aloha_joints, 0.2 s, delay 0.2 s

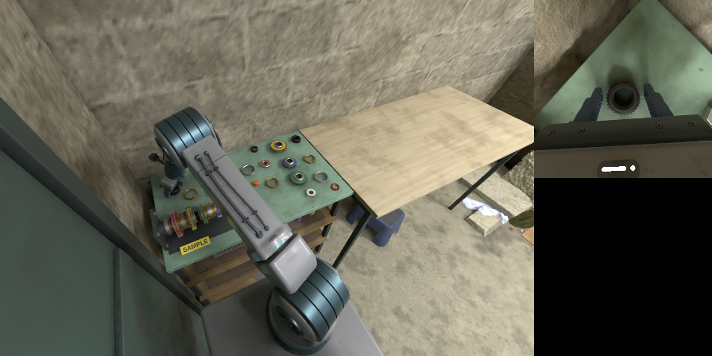R joints -21 57 -7 84 44 26 111, 683 234 17, 25 31 -92, 76 -65 -1, 62. Torso joints 519. Camera -6 118 747, 60 -28 -75, -42 -91 0
[-0.360, 0.990, -0.118, 1.461, 0.775, 0.458, 1.933, 0.57, 0.519]

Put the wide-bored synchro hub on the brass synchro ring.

[0.097, 1.031, 0.467, 1.633, 0.955, 0.086, 1.409, 0.57, 0.519]
